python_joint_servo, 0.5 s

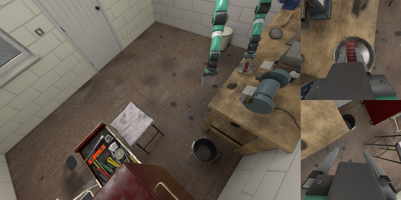R joints 27 58 4 0 -41 -27, 489 -449 169, 31 -16 -94, -3 -99 16, 80. L joints -33 18 51 -8 -41 -11, 385 -21 62, 44 -17 -88, -69 -69 -21, 27. Torso joints 557. Base. Camera 1021 -875 1106, -51 -7 -86, 23 95 -21
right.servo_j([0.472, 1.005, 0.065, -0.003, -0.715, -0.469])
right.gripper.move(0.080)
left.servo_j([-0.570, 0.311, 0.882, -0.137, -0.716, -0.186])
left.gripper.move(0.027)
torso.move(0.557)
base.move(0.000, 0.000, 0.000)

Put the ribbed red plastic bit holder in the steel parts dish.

right.servo_j([0.472, 1.006, 0.066, -0.001, -0.717, -0.471])
left.servo_j([-0.571, 0.415, 0.576, -0.186, -0.523, -0.131])
left.gripper.move(0.042)
